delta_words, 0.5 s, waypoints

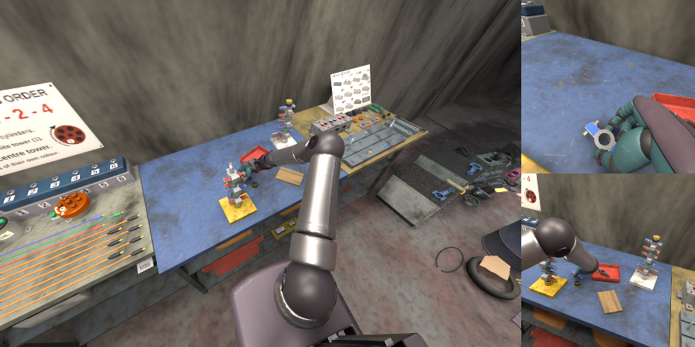R -101 764 641, -40 87 -29, -59 0 80, 12, tips 15 27 124, 15 65 125, 6 44 71, -10 40 62, -21 39 57. Base. Head -19 48. Camera 1638, 0 75 66, 100 0 0

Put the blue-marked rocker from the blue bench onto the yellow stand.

R right 12 up 104 near 6 ccw 2 close 12t502523493i503479493m500500494r500501494l500501496 E500500
